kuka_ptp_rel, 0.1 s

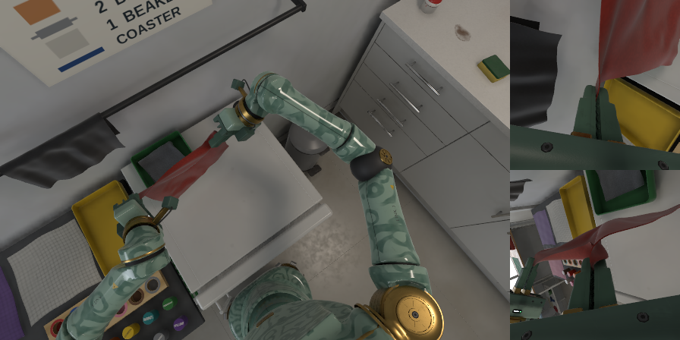R joints 84 39 -58 76 132 -92 67, 597 -153 1148, 18 69 -70, -1 -71 -71, 2. L joints 82 25 -65 109 75 -118 17, 582 88 1141, 76 -1 -65, -65 0 -76, 2. Torso joints 353. Base. Camera 307 -72 1795, 25 -18 -95, -58 -82 0

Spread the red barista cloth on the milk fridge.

R: GRIP(0.4)
L: GRIP(3.9)
